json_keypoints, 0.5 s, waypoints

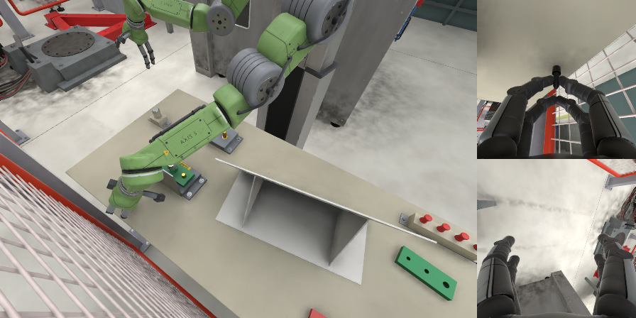R 307 -560 116, 13 -42 -90, 36 -83 43, 126, tips 18 -74 147, 18 74 147, -18 74 147, -18 -74 147. L 694 6 41, 37 -41 -83, 74 67 0, 3, tips 18 9 146, 18 -10 147, -18 -5 145, -18 5 145. Base. Camera 633 427 643, -41 -41 -82, -72 69 1
{"right": {"points": [291.0, -509.6, 223.6, 280.4, -499.2, 83.9, 332.8, -619.9, 147.3], "thumb": [18.4, -73.9, 146.6], "index": [18.4, 73.8, 146.7], "middle": [-18.4, 73.8, 146.7], "ring": [-18.4, -73.8, 146.7]}, "left": {"points": [649.8, 55.2, 141.0, 702.5, 13.5, 40.9, 685.5, -1.7, 40.9], "thumb": [18.3, 8.5, 146.4], "index": [18.4, -10.3, 146.6], "middle": [-18.4, -5.1, 145.5], "ring": [-18.4, 5.3, 145.4]}, "base": [0.0, 0.0, 0.000]}

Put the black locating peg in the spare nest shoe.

{"right": {"points": [290.8, -509.5, 223.5, 280.3, -499.3, 83.7, 332.6, -620.0, 147.4], "thumb": [18.4, -73.8, 146.7], "index": [18.4, 73.6, 146.7], "middle": [-18.4, 73.6, 146.7], "ring": [-18.4, -73.6, 146.7]}, "left": {"points": [648.8, 54.5, 156.7, 700.4, 12.0, 56.6, 685.5, -1.4, 56.6], "thumb": [18.3, -7.6, 138.8], "index": [18.4, 14.7, 133.6], "middle": [-18.4, 14.6, 134.6], "ring": [-18.4, -14.4, 134.5]}}
